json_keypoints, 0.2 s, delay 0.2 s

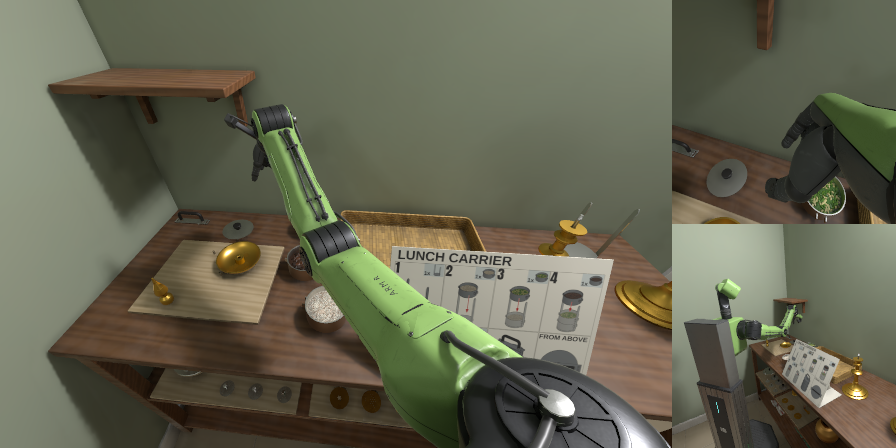R 781 -222 287, 28 34 -90, 78 -63 0, 27, tips 15 18 124, 15 76 125, 6 44 74, -10 40 66. Base. Head -33 40. Camera 121 -47 641, 64 -42 -64, -55 -84 0
{"arm": {"points": [747.9, -262.3, 395.0, 763.2, -207.1, 287.0, 799.6, -236.8, 287.2], "thumb": [15.3, 17.8, 123.9], "index": [15.5, 75.9, 125.0], "middle": [6.3, 43.5, 74.4], "ring": [-10.1, 40.3, 66.3]}, "base": [0.0, 0.0, 0.000], "head": [-0.577, 0.699]}

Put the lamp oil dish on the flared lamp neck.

{"arm": {"points": [738.2, -234.2, 318.5, 750.2, -179.1, 210.0, 788.0, -206.8, 210.2], "thumb": [15.4, 18.1, 124.1], "index": [15.5, 76.0, 124.9], "middle": [6.0, 43.6, 74.5], "ring": [-10.1, 40.3, 65.9]}}
